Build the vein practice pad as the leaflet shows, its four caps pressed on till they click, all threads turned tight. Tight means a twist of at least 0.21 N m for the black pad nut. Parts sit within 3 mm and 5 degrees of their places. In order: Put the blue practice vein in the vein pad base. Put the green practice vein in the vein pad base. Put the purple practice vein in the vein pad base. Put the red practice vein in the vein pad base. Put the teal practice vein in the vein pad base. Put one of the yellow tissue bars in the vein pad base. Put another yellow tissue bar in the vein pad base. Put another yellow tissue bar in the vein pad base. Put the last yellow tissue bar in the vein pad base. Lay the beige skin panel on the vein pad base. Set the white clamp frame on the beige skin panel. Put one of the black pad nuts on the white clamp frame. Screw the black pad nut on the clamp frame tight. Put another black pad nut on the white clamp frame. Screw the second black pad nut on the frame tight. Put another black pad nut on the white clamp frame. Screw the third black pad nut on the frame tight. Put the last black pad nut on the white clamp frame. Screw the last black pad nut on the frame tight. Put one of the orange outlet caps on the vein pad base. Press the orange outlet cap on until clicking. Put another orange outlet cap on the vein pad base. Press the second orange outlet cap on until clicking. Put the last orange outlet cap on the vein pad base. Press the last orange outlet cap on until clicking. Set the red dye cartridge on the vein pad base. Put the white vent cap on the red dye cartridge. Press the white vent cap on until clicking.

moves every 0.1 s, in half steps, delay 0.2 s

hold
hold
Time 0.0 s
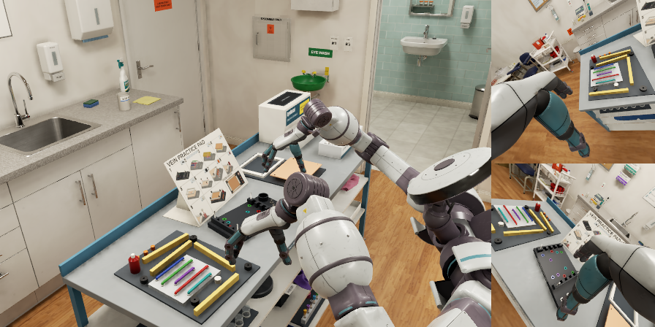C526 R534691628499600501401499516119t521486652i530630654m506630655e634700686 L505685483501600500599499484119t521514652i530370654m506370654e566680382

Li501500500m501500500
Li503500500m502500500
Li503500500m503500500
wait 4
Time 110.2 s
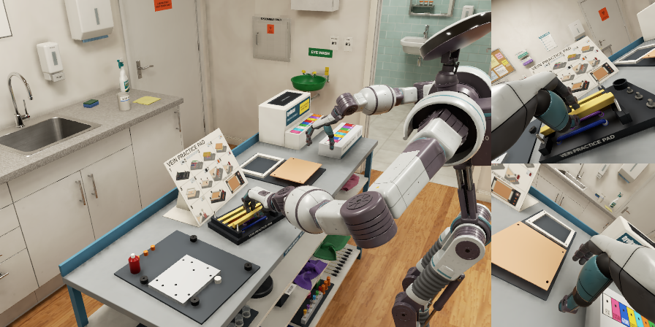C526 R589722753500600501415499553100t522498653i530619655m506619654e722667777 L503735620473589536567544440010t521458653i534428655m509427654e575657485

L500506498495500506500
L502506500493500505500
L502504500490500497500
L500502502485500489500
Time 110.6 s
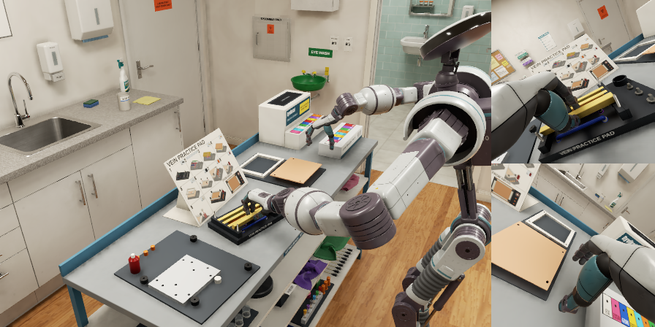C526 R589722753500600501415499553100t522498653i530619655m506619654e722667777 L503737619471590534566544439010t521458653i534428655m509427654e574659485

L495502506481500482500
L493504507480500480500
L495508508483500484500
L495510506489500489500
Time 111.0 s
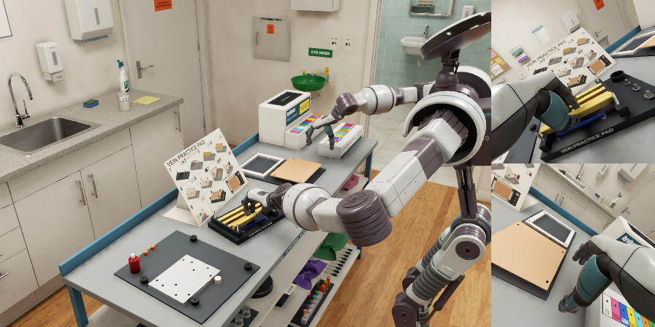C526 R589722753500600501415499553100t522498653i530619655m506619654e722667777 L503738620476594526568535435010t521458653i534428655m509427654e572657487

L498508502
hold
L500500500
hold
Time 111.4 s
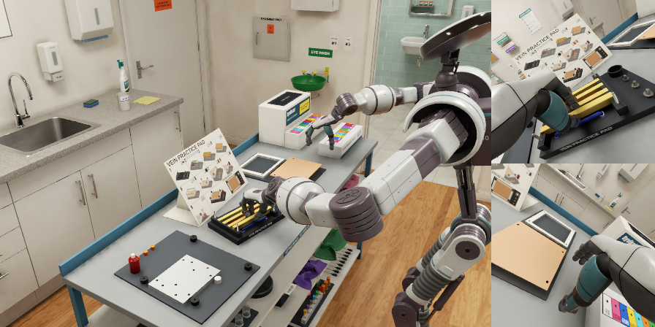C526 R589722753500600501415499553100t522498653i530619655m506619654e722667777 L503740620485597518570523433010t521458653i534428655m509427654e568657491

hold
L500500502
Lt501494499i499504499m500502500
Lt500499500i500500501m500501500
L500500500t500501500i500499500m500499500
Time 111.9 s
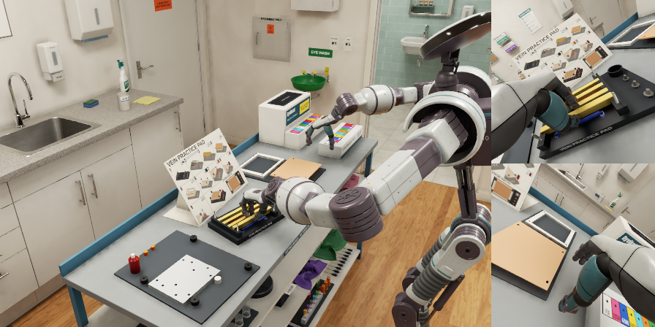C526 R589722753500600501415499553100t522498653i530619655m506619654e722667777 L503741620485597518570523433011t521458653i534428655m509427654e568657491

hold
Lt500500499i500499499m500499499
Lt500501500i500498500m500498500
Lt501504500i500495500m500495500
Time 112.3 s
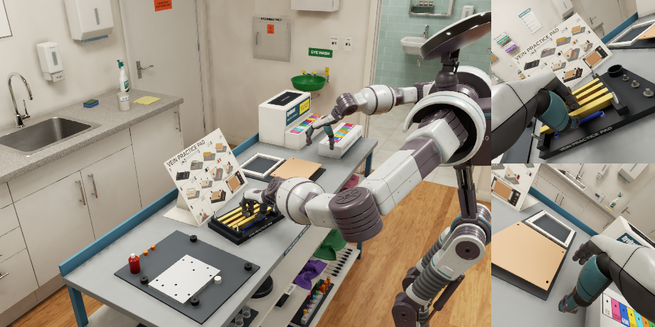C526 R589722753500600501415499553100t522498653i530619655m506619654e722667777 L503741620485597518570523433014t521461653i534427656m509425654e568657491

Li500493499
Lt500502500i500495499
hold
R500492500 L500490500
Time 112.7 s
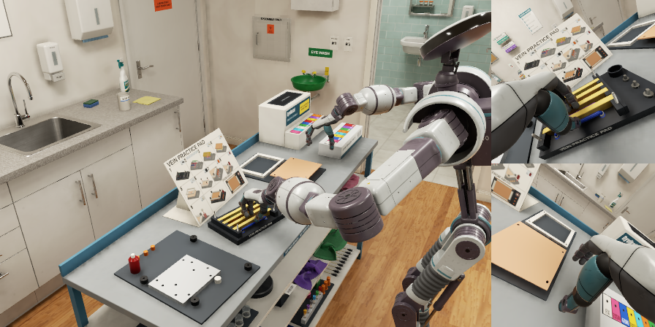C526 R589722753500600501415499553100t522498653i530619655m506619654e722667777 L503741620485597518570524433021t521463653i534423655m509421654e568657491

R500476500 L500474500
R498474502t500504500i500497500m500496500 L502460502500498498500t500503500i500497500m500497500
R492490505496502502500t500508500i500494500m500493500 L503456506498496496500t500507500i500493500m500493500e494480501
R487514509492504503500t500510500i500491500m500490500 L508458519498496496500t500510500i500491500m500490500
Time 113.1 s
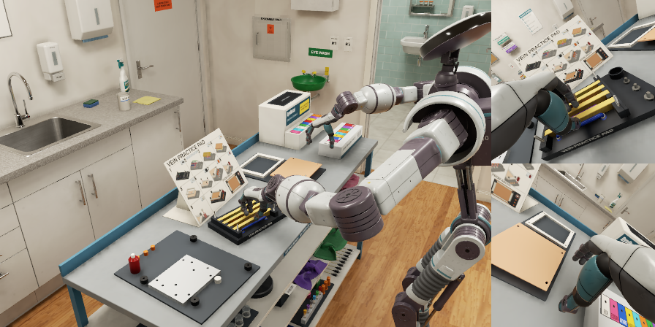C526 R589719753500600501415499553100t522498653i530618655m506619654e722667777 L502737621484597518570524433023t521464653i534420654m509420654e568656491

R483526513492506505500t500511500i500490500m500490500 L513460535498494496500t500511500i500489500m500489500
R483532515492506505500t500505500i500491500m500495500 L520470550498494496500t500511500i500489500m500489500
R481536512492506505500t500504500i500496500m500495500 L527476559499494494500t500511500i500489500m500489500
R483536513492506505500t500501500i500500499m500499500 L528484565499494494500t500511500i500489500m500489500
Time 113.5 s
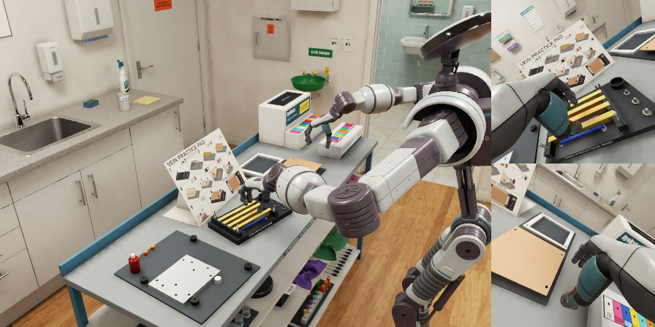C526 R586722755497600496417500555077t522510653i530607655m506607654e722667777 L505729625487598517574521435046t521475653i534408654m509408654e567654492

R485536511493506505500t500508500i500496500m500497500 L530490567498494496500t501511500i500489500m500489500
R487532511493506505500t499501500i500498500 L530496567498494496500t501511500i500489500m500489500
R487530507493506507500t500505500i500496500m500497500 L532498567498494496500t500512500i500490500m500489500e467524555
R492528505493504505500t500497500i500501500m500499500 L530498567499494494500t500512500i500490500m500490500
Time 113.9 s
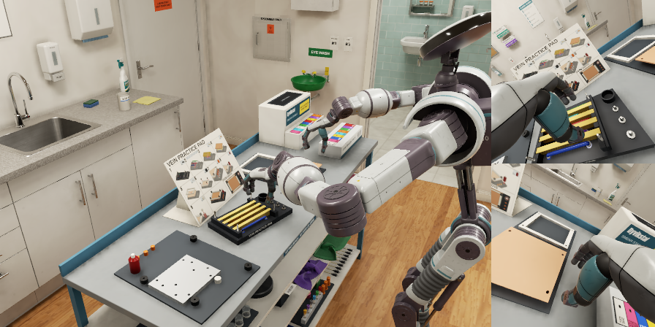C526 R582729757494599491419501559068t522515653i530603654m506604655e721671776 L511726638490598515577517438074t521489653i534394655m509394654e561659500

R496530504496502504500 L530500569498494496500i500493500m500493500
R498526502m500501500 L530502567498494496500
R500516500 L530500567498494496500
R500504500 L530498567499494494500e472524568
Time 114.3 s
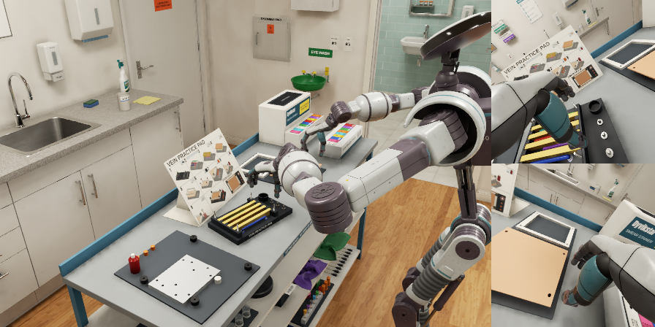C526 R581735758491599487420501560069t522513653i530603655m506603655e721673775 L517726651493599513580514442099t521502653i534383655m509383654e554664512

L532500567499494494500e472522572
L532500567498494496500e476522572
L532500567498494496500e479524574
L530498569498494496500e481522575
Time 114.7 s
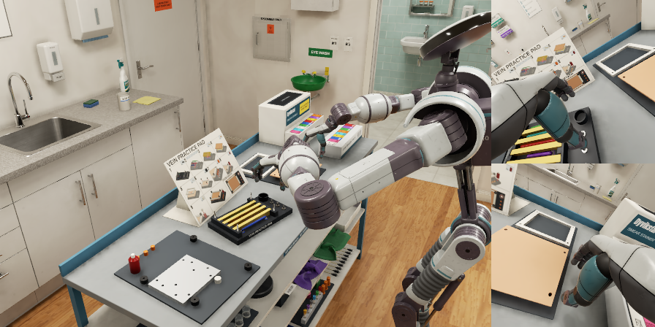C526 R581736757491599487420500561070t522513653i530603655m506603655e721674775 L523726665496599512583510445100t521503653i534382655m509382654e549670525

L530502567498496496500e483522577
L530502567498494496500e485520577
L530500567498494496500
L532502567499494494500
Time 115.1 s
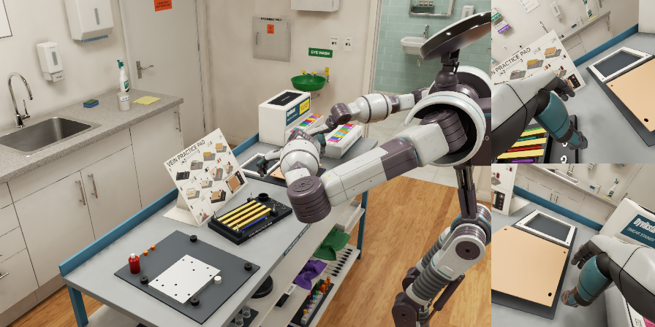C526 R581736758491599487420500561070t522513653i530603655m506603655e721674775 L529726677498599511585507448100t521503653i534382655m509382654e545675540

L530508565499494494500
L529514563498494496500
L525520556498494496500e498518566
L522526546498494496500e501516554
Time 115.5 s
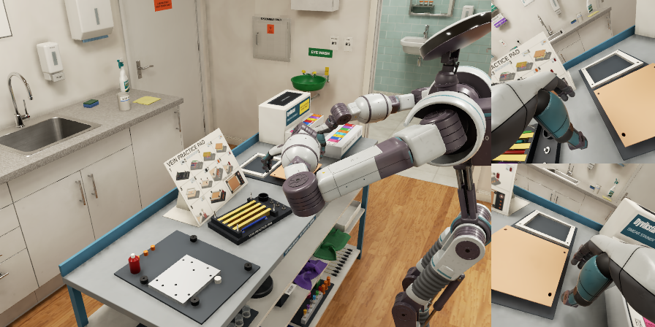C526 R581736758491599487420500561070t522513653i530603655m506603655e721674775 L536727691502600510588503452100t521503653i534382655m509382654e543679556

L515532533498494496500e505518539
L510536521500496496500e508520525
L503540508500498498500e507518509
L500532502
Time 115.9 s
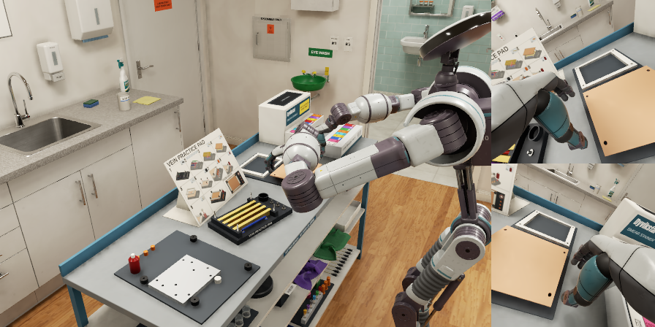C526 R581736758491599487420500561070t522513653i530603655m506603655e721674775 L540733700505600508590499456100t521503653i534382655m509382654e544683568

L500514500
hold
hold
hold
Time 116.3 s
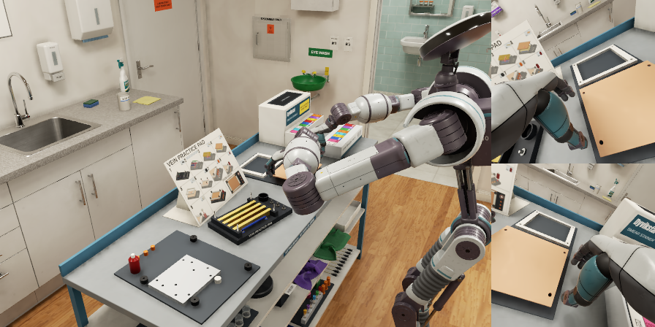C526 R581736758491599487420500561070t522513653i530603655m506603655e721674775 L540738701505599509590499456100t521503653i534382655m509382654e545686569

hold
R494506495498500502500 L504508504500498500500
R491512491 L507516509
R493518493 L507520509
R498518498 L502518504
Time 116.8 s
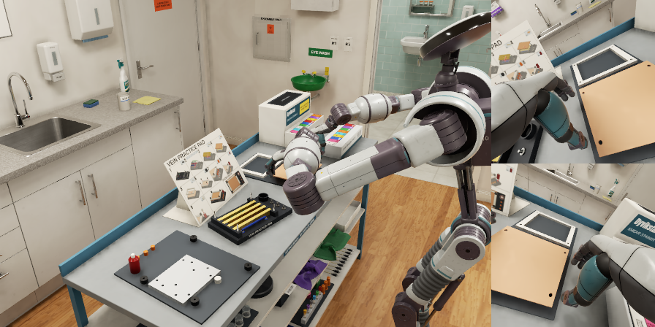C526 R580736757490599486420500561070t522513653i530603655m506603655e721675775 L541739701505599509590499457100t521503653i534382655m509382654e545686569

R500518500 L500516500
R500520498 L502518498
R500520498 L500516498
R500522500 L500516500
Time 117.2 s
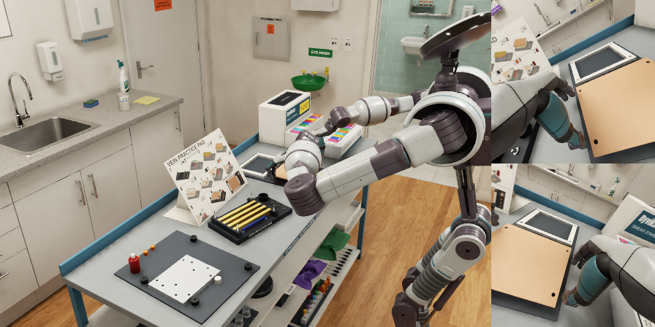C526 R579740756490598486420500560070t522513653i530603655m506603655e720676774 L541742702505600509590499457100t521503653i534382655m509382654e546688571

R500520500 L500516500
R500518500 L502516502
R497512494 L503510506
R493504489 L507504511
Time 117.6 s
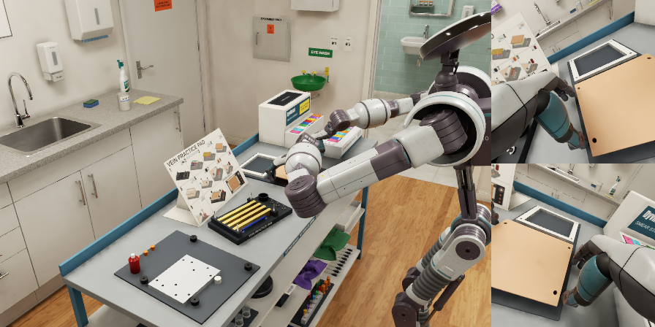C526 R579744756490598486420500560070t522513653i530603655m506603655e720678774 L541745702505600509590499457100t521503653i534382655m509382654e547690570

R491500483 L511500515e498496518
R489500483 L511500517
R491500485t502500500 L509500515
Lt505500500
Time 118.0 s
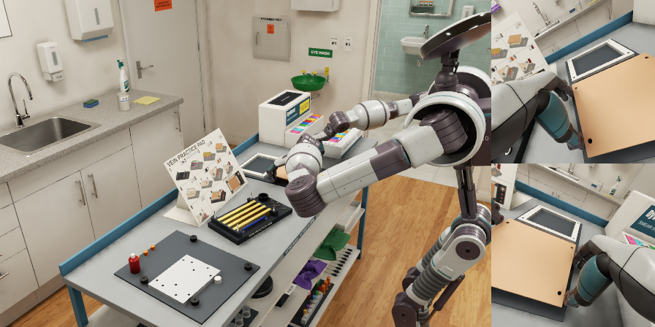C526 R578745754490599486420500561070t519513653i529603655m506603655e718679773 L543746704505600508590499457100t518502653i533382655m509382654e547690572

Rt506500500i503500500 Lt508501500
Lt509501500i503500500
Rt507499501 Lt510502500i504500500
R495494492t508499501i504499500 L505494507t511502500
R495482490t509499501 L505482507t512502500
R493466487 L505464508t513503501i504501501
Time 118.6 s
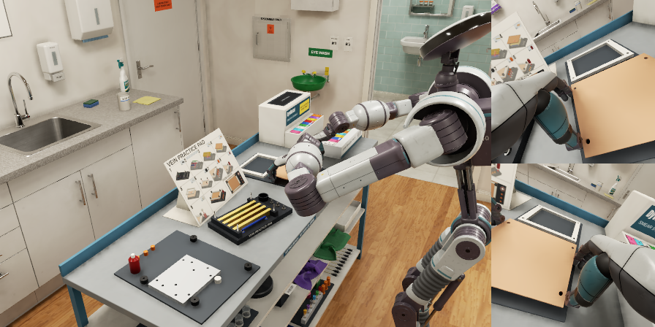C526 R578745754490599486421500561070t517513653i528604654m506603655e718680773 L543747704505600508590499457099t516501653i532381654m509382654e547690573

R493452485500500502500t509500501i503500501 L503450508500502498500t514503501i504501501
R490442477498502502500t510500501 L500440502500504498500
R485436465498502502500 L493434491500504500500t515503500i504501500e485466489
R474436450500502502500t511499500i504499500 L482436476502504500500t515503500i504501500e482462472
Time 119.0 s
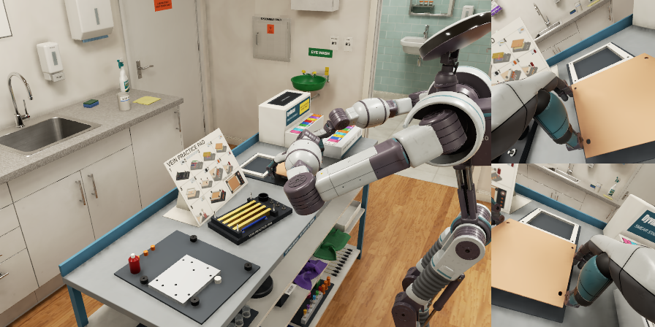C526 R578740754490599487421500562070t518513653i529603654m506603655e718678774 L542741704505600508590499457099t517502653i533381655m509382654e546688573

R464442435500502502500t505501500i501499500m500499500 L473444462502504498500t516503500i504501500e486462457
R457460420498502500500t504505500i501497500m500498500 L466460449500504498500i504501500
R451472413498504500500t503505500i500496500 L459470442500506498500t516502500i504501500
R452486409i502497500 L457482438
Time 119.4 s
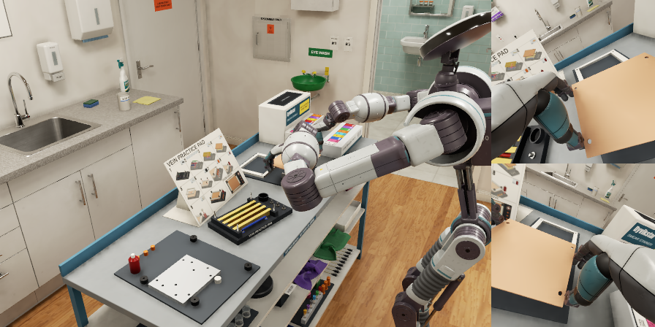C526 R575728748489599487423500564070t518513653i529604655m506603655e713677775 L538730698505600508589499454100t519502653i533382655m509382654e543681567

R452494409500502500500t506501500 L457494438502504498500t515501500e502480428
R452494411500502502500m500501500 L457494438502504500500e504476430
R450498409500502502500t506499501i503497500 L457496438502504500500e508476430
R450500409500502502500 L457496436500504498500i503499499
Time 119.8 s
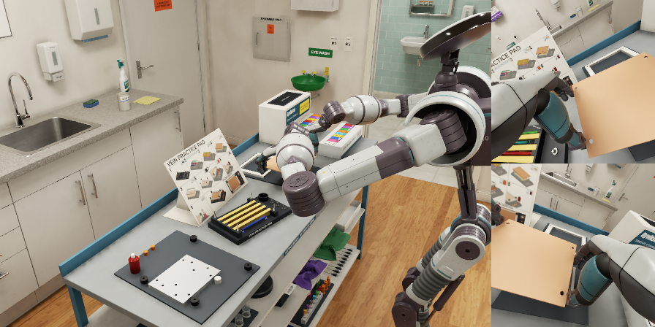C526 R567725733489599487425501566067t515516653i527604655m506602655e698683772 L528726685506600507587499451100t521503653i534383655m509382654e543676552

R452500407500502500500t507499501i503498500 L457498436500504498500t513500500
R452500409500502500500 L457498438502504498500
R450498409500502502500 L457498438502504500500i502499500
R452498409500502502500 L457496438e513476443
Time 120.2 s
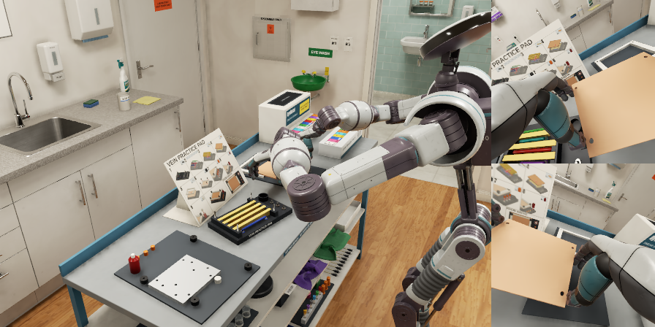C526 R558725717488599487427500569068t515515653i527604654m506602655e683688766 L518726671506600507585499448100t522503653i535382654m509382654e545672537

R452498409500502502500 L459498438500504498500t512501500i502500501e513474447
R452498411500502500500 L457498438e517476449
R450496411500502500500 L457498438502504498500e518478451
R450494409500502502500t507499500e413486458 L457496438i502500500e518478453
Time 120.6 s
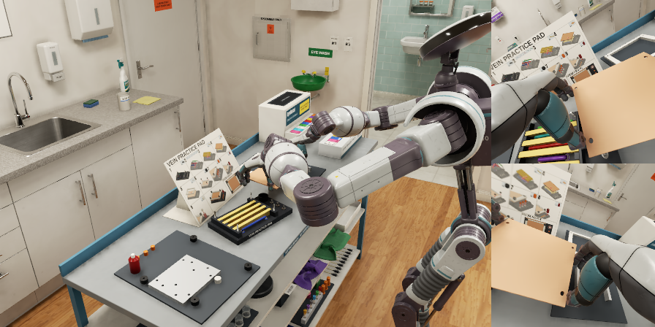C526 R550725702488599488430500571068t515515653i527605654m506602655e667693759 L508726657506600507584499445100t522502653i534382654m509382654e548667524

R452500409498502502500e410462470 L457500438500502500500e518480457
R452494411500502502500e406440474 L457496440500504500500
R452496411500502502500e404436468 L459498440
R452496409500502502500e405434462 L459500438502502498500
